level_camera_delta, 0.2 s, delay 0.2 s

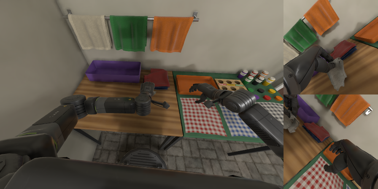R 314 475 350, -7 97 25, -25 -26 93, 56, tips 15 11 124, 21 82 125, 4 82 125, -13 82 122, -27 85 109. L 55 491 398, 9 88 46, -17 47 -87, 3, tips 16 -35 125, 22 -53 126, 5 -53 127, -13 -47 122, -27 -49 109. Base. Head 5 52. Camera 1419, 0 80 61, 100 0 0

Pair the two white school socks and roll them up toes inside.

R500500500500500500501t500500500i500499501m500500500r500500500l500500500 L500500500500500500497t503461481i497524490m500511494r500501500l500500500 B500500500
